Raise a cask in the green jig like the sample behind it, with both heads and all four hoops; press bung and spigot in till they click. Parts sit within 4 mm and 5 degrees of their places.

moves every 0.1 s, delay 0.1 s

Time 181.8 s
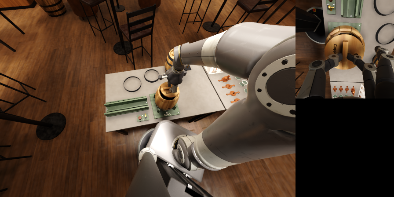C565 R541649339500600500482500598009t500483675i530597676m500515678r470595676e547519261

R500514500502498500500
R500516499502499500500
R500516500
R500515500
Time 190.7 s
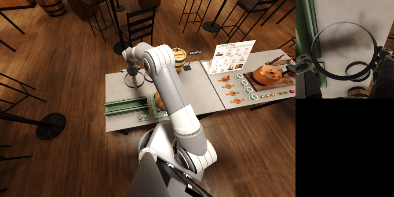C565 R470690388499600501482499598152t500394667i530600672m500604669r470600672e510569317

R523444485
R523444485
R524446484
R526450482
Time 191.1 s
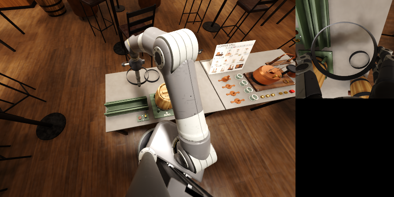C565 R480666381499600501482499598152t500394667i530600672m500604669r470600672e519549306

R528456480
R534468477
R540479473
R546490469
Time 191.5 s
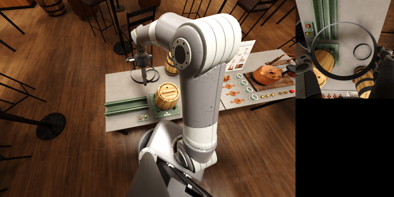C565 R493649371499600501482499598152t500394667i530600672m500604669r470600672e529535293

R549497466
R550502466
R549504466i500491504r500488505
R549507466500501500500
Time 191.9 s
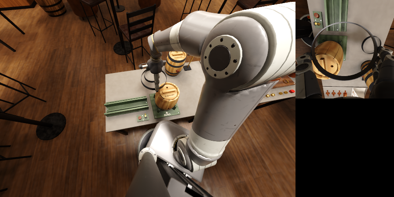C565 R514649357499600501482499598152t500394667i530600672m500604669r470600672e539526279

R549508466
R544507469
R537506474500500499500
R526505482
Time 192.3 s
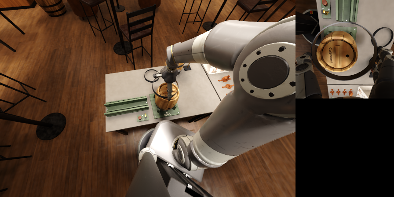C565 R534652343499600502482498598152t500394667i530600672m500604669r470600672e546521267

R516503489
R507501495
hold
hold
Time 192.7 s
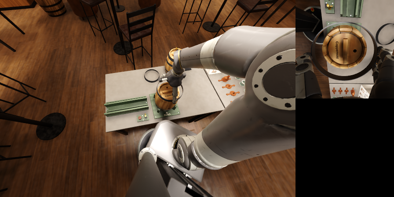C565 R541653338499600502482498598152t500394667i530600672m500604669r470600672e548520263

hold
R500503501t500520510r500487506
R500508501
R499515501
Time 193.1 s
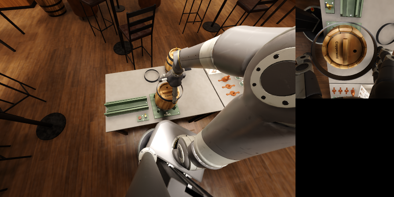C565 R541655339500600502482498598152t500394667i530600672m500604669r470600672e547520263

R499521500
R500524500
R501524500
R500520500
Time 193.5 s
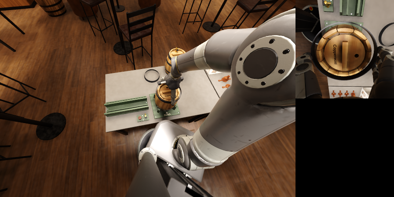C565 R541664339500600501482499598152t500393667i530600672m500604669r470600672e547522270

R500515500
R500509499
R500505499t500515507i500494502m500491504r500490504
Rt500505503i500498501m500497502r500497502
